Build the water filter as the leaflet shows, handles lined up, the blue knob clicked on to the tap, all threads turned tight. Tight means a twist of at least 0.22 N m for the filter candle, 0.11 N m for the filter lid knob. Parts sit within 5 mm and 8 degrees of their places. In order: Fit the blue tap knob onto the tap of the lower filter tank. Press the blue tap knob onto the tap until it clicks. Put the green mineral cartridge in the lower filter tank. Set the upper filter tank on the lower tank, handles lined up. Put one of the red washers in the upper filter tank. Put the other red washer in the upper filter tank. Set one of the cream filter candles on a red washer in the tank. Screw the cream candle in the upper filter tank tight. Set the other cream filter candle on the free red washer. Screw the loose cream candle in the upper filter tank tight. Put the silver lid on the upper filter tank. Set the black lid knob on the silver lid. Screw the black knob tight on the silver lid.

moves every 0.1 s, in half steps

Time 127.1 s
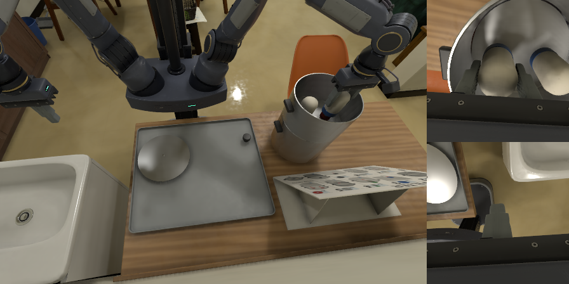C560 R390615335500600500401500489000e389541412 L604624358500600501401500484049e544550406

L497520503
hold
L497502501
hold
hold
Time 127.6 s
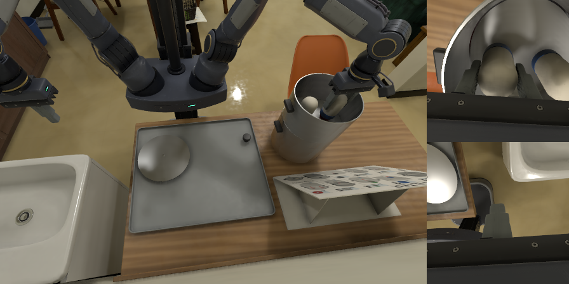C560 R390615335500600500401500489000e389541412 L604627358500600501401500484049e544550405

L497500501500546500500
L497500501500594500500
L497500501499614502500
L497500501499616502500
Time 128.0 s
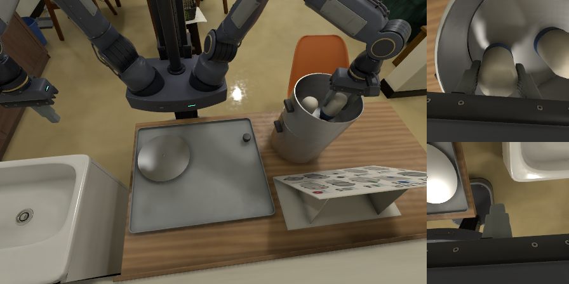C560 R390615335500600500401500489000e389541412 L604627358501600501406500535049e545550407

L497500501499618502500
L497500501499616502500
L497500501499614502500
L497500501501618503500
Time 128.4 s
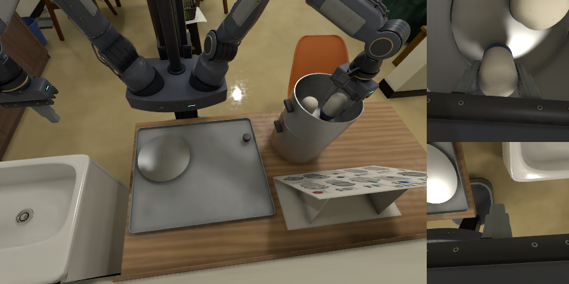C560 R390615335500600500401500489000e389541412 L604627358501600500464500593049e547550410

L497500501501616503500
L497500501501616503500
L497500501501616503500
L499500502502618501500
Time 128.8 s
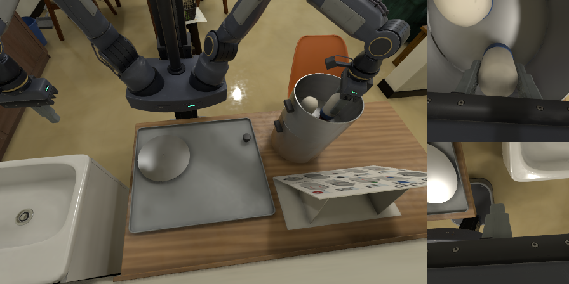C560 R390615335500600500401500489000e389541411 L604627358501600500545500589049e549550412

L499500502502618501500
L499500502502618501500
L499500502502614501500
L499500502502616501500
